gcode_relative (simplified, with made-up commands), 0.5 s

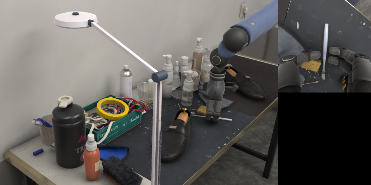R 587 -458 758, 0 0 -100, 30 95 0, 22, tips 0 -23 159, 15 21 160, -15 21 160. Camera 1010 764 1493, -9 -89 -45, -100 8 3

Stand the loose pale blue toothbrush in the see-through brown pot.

G91 G1 X0.0 Y0.3 Z-3.9 A0.0 B0.0 C0.0 S22.1
